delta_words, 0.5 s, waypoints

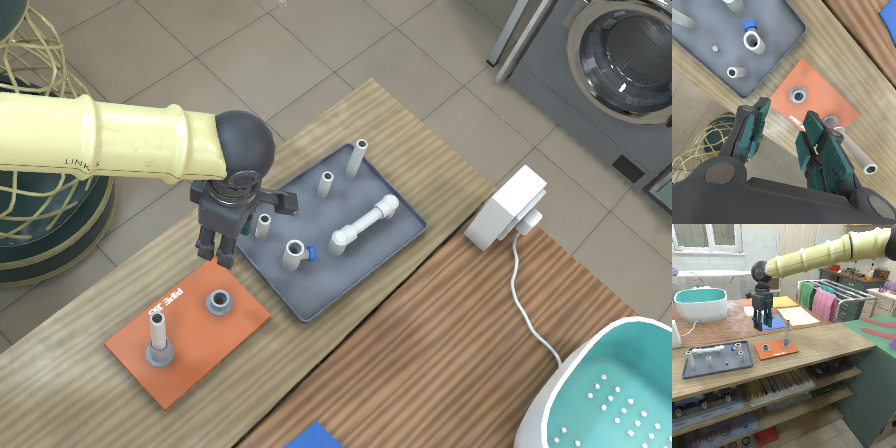R 18 918 447, 0 100 0, -35 0 -94, 46. Camera 1103, 17 87 46, 98 -19 0

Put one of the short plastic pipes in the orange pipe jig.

R right 60 down 70 away 93 ccw 3
